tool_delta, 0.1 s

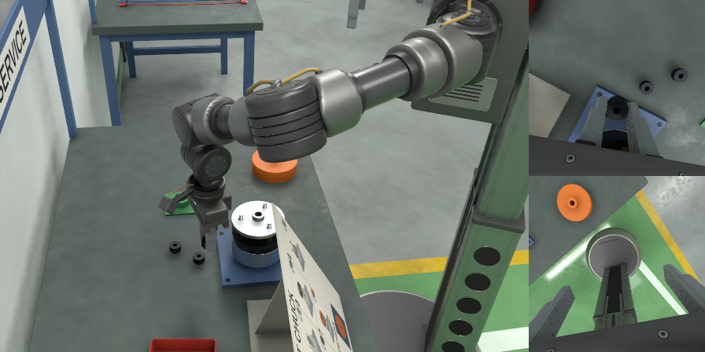R 235 547 1347, 0 100 0, 29 0 96, 110. L -85 838 872, -1 100 0, -41 -1 91, 24. Base. Camera 957, 2 61 79, 100 -3 0

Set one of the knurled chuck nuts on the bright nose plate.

R500500500 L467497461501499482476 B500500500
